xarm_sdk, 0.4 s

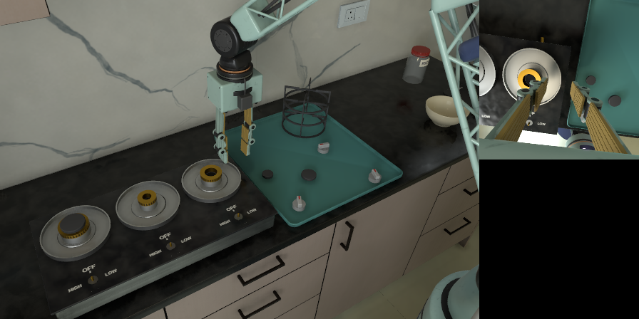R 681 288 1013, 0 2 -100, 0 -100 -2, 58. Camera -103 714 1737, 66 -37 -65, -50 -87 -1
arm.set_servo_cartesian([680.8, 287.9, 1012.9, -179.0, -0.2, 0.2])
arm.set_gripper_position(279)

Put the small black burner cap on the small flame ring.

arm.set_servo_cartesian([682.4, 195.6, 976.8, -180.0, 0.0, 0.1])
